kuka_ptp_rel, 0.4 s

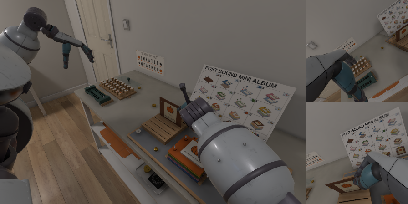R joints 118 54 -81 122 53 -49 114, 745 -19 929, 8 79 -61, 97 -21 -14, 0, tips 21 48 153, 25 65 155, 8 54 86. L joints 10 77 71 125 89 -98 23, 491 526 1083, 0 0 -100, -100 0 0, 119, tips 21 14 152, 30 -130 154, 6 -130 154. Torso joints 267. Base. Camera 279 -374 1353, 53 65 -55, 76 -65 -3

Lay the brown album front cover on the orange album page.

R: PTP_REL {A1 5.95, A2 3.36, A3 2.00, A4 -1.42, A5 12.39, A6 -1.64, A7 -7.11}
R: SET_middle({middle_x 1.0, middle_y 0.0, middle_z -3.2})
L: PTP_REL {A1 -0.06, A2 0.05, A3 -0.09, A4 0.04, A5 -0.05, A6 0.08, A7 0.07}
